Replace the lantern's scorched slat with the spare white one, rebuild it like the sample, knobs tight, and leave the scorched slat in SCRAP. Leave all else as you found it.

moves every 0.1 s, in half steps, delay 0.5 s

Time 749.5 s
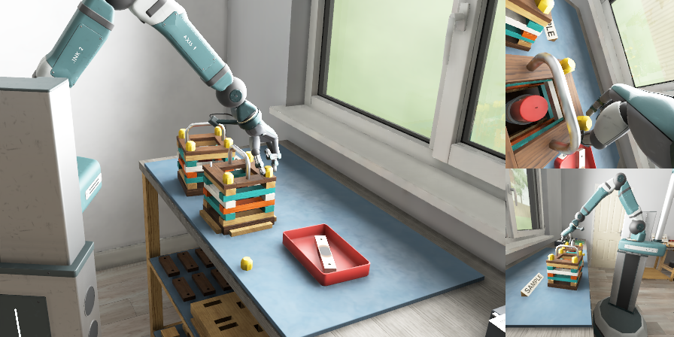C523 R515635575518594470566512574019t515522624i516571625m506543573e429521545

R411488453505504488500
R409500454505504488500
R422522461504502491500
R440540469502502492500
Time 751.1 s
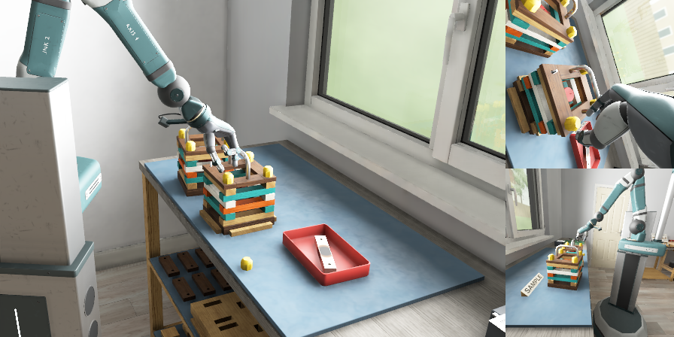C523 R488628563528592474569500572020t515522624i516571625m506543574e404510535

Rt500496501i499504501
Rt501495501i500505502
Rt501495501m500501501
Rt500498500i500501500
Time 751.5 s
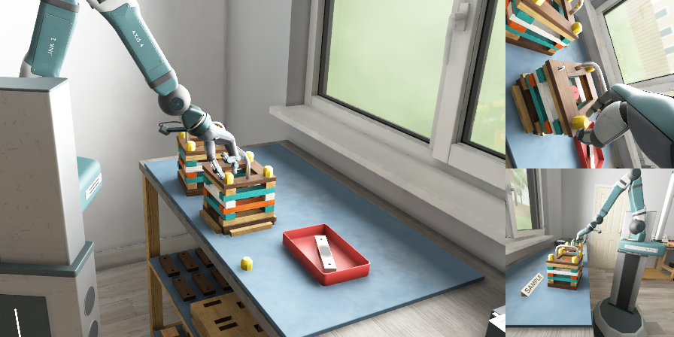C523 R488634562528592474569500572013t515527624i516567624m506543573e409511536

Rt500506500i500493500
Ri500492500
Rt500503499i500497499
Rt501510497i501491497m500500498
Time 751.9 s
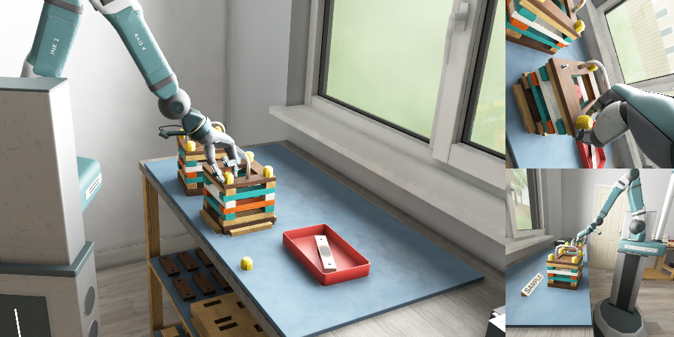C523 R488636562528592474569500572018t515524624i515571626m506543574e411512537

Rt501520494i502482494m500500497
Rt502525492i503477492m500500497
Rt502521494i503481494m500500497
Rt502518495i503484495m500500497
R502498499504504503500t501511497i501491497m500500497
R506498499517526514500t501510498i501492498m500500497
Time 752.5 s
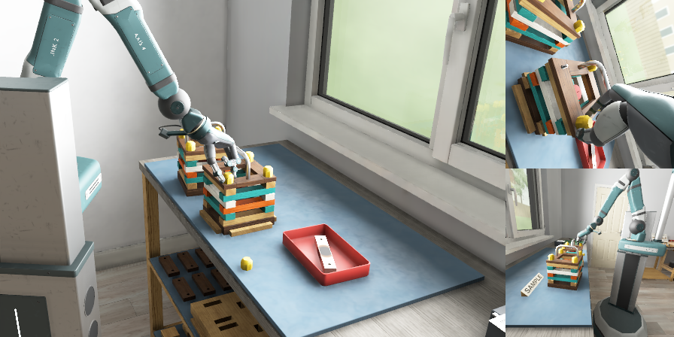C523 R488636562528592474569500572012t515527624i516565625m506544573e411512537

R508498498531548524500m500500497
R509498495539560526500t501512497i501490498m500500497
R507498492539564522500t502512497i501492498m500500497
R504498491539562517500t503515496i501490497m500500497
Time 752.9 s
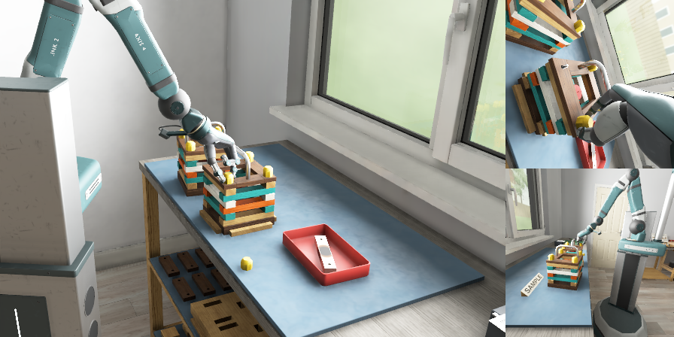C523 R488636562528592474569500572011t515528624i516565625m506544570e411512537

R502498492537556509500t504512497i501491497
R502498492523536505500t502504499i500497499m500500501
R502496495505510502500t501498500i500501500m500500502
R501496502484476495500t500496500i500503500
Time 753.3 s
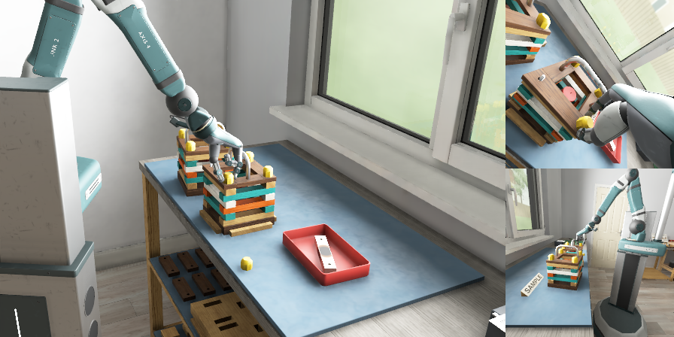C523 R489636563505599490590499543012t513527624i516564625m506544566e412512537

R498498505465446490500t500496500i500504500
R495500507457436485500
R495502507457436480500m500500502
R493502508461440476500t501500500m500499505
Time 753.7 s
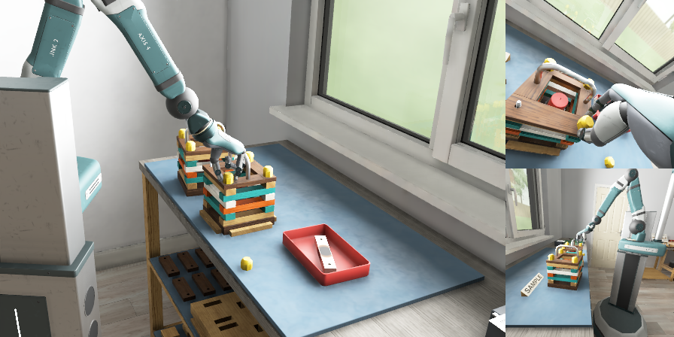C523 R489636562498599511599500512012t513527624i516565625m506544564e412512536

R492502507466448475500i499501500m500500506
R493502504480468484500m500500505
Rm500500502
Rt501500500m500500502
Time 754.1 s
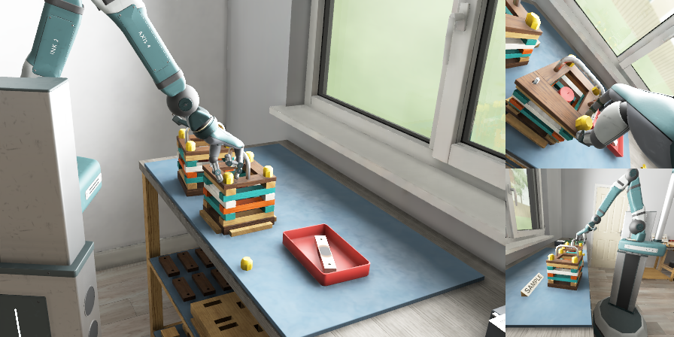C523 R489636562508599487588499547018t513523624i516569625m506544566e412512536

Rm500500502
Rt501506500i500495500
R500500500500500500500t500502500i500497500
Rt501509498i501491498m500500499
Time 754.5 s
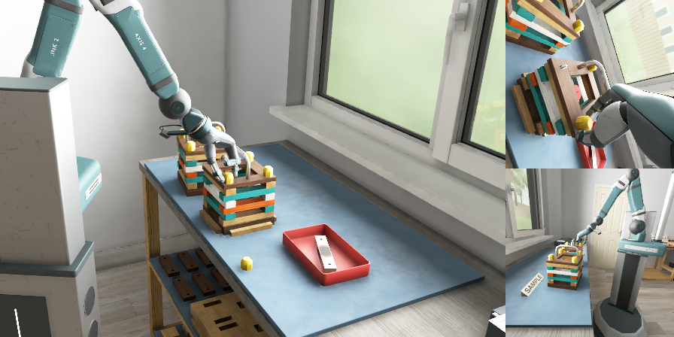C523 R488636563528592474569500572018t514523624i515570625m506544572e411512537

Rt501517495i502485495m500500497
Rt502524492i503479492
Ri503480493m500500497
R503496501504504503500m500500497
R505496497517526514500t502522493m500500497
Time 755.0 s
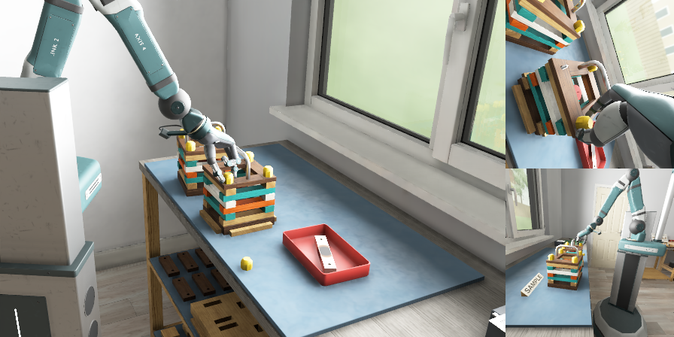C523 R488636563528592474569500572015t515525624i515567625m507543574e411512537

R507496496531548524500m500500497
R506494494539560524500m500500497
R507496492539564522500
R504496491541562516500t505523493m500500497
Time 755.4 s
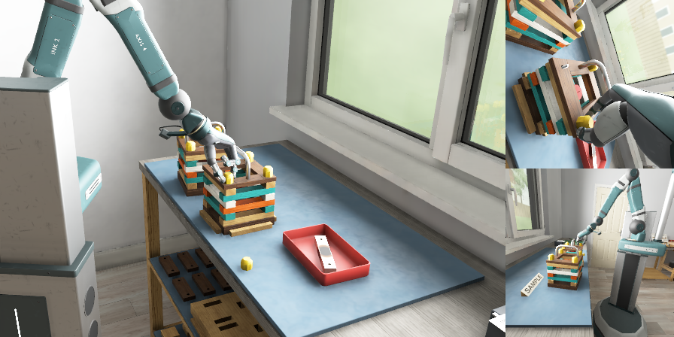C523 R488636563527592474569500572010t515528623i515564624m507543570e411512537

R502496492537556509500t504517495i502485495
R502496492523536505500t503506499i501495499m500500501
R503498496507510501500t502499500i500501500
R501498502484476495500t502497500i500502500
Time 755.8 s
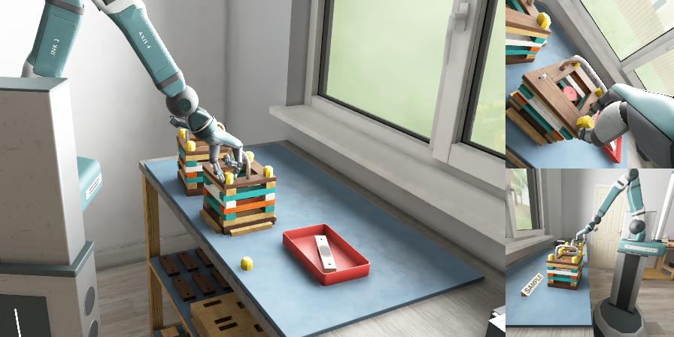C523 R489636562505599490590499543010t513528624i515564624m507544567e412512537

R498498505465446490500
R495498507457436485500i500501500
R492500507457436480500
R492502507461440476500
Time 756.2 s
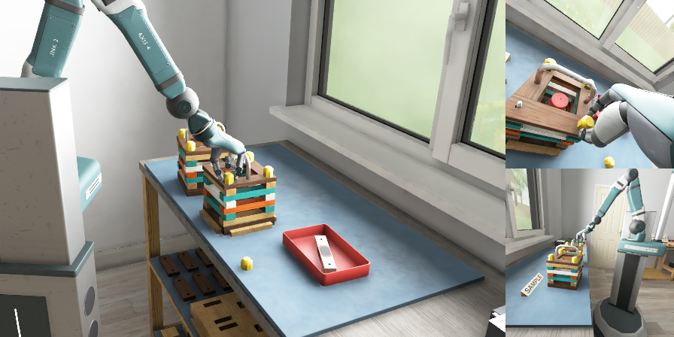C523 R489636562498599511599500512011t511528624i516565625m507543565e412512536

R492504507466448475500
R496502505480468484500
hold
Ri500498500
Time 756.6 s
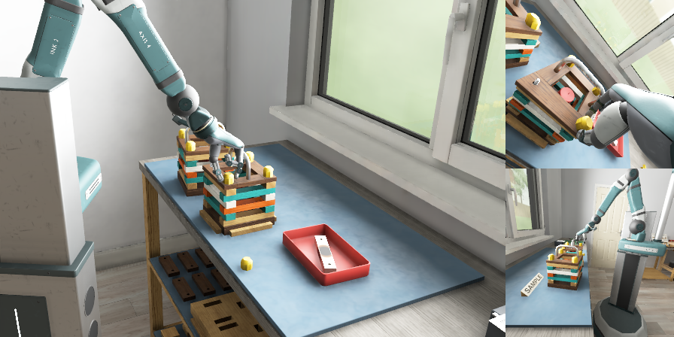C523 R489635562508599487588499547015t513525624i516567625m507544566e412512536

Rt500501500
R500500500501502502500
R504500498510516510500
R506500494519532517500t502499501i500498501m499500508
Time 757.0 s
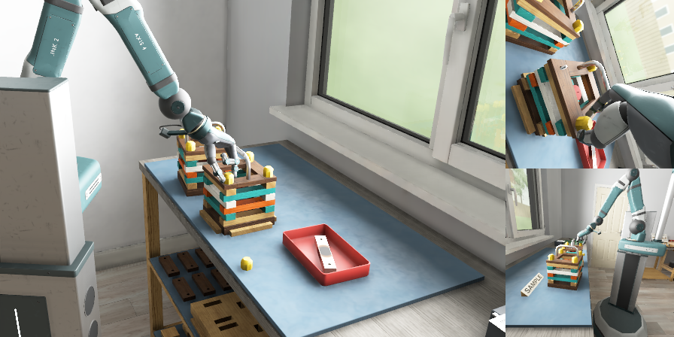C523 R488635563528592474569500572016t513525624i516567625m507544566e411512537

R506498494524538519500t502504500i500497500
R505498497523538517500t503514497i502488497m500500503
R503498496515524510500t503523493i503480492m500500497
Rt503523493i503479492m500500497
R500498500t503524493i503478492m500500497
